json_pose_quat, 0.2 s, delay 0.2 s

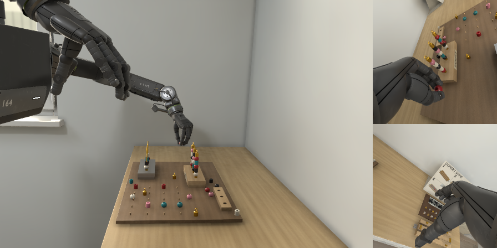R 434 -307 378, 0 0 -100, 100 0 0, 81, tips 13 -10 103, 18 89 104, 3 90 105, -11 90 102, -24 88 86. L 496 410 117, 1 1 -100, -72 69 0, 9, tips 12 -26 105, 20 -47 106, 6 -49 106, -8 -34 52, -18 -33 47. Base. Camera 608 -710 416, -8 98 -20, 100 9 3
{"right": {"position": [0.434, -0.307, 0.378], "rotation": [0.001, -0.707, -0.707, 0.001], "gripper": 0.081, "thumb": [0.013, -0.010, 0.103], "index": [0.018, 0.089, 0.104], "middle": [0.003, 0.090, 0.105], "ring": [-0.011, 0.090, 0.102], "little": [-0.024, 0.088, 0.086]}, "left": {"position": [0.496, 0.410, 0.117], "rotation": [0.008, -0.393, 0.920, 0.002], "gripper": 0.009, "thumb": [0.012, -0.026, 0.105], "index": [0.020, -0.047, 0.106], "middle": [0.006, -0.049, 0.106], "ring": [-0.008, -0.034, 0.052], "little": [-0.018, -0.033, 0.047]}, "base": [0.000, 0.000, 0.000]}

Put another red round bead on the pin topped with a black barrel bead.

{"left": {"position": [0.415, 0.337, 0.142], "rotation": [0.001, -0.330, 0.944, -0.001], "gripper": 0.000, "thumb": [0.013, -0.033, 0.103], "index": [0.019, -0.044, 0.104], "middle": [0.005, -0.046, 0.104], "ring": [-0.008, -0.034, 0.051]}}
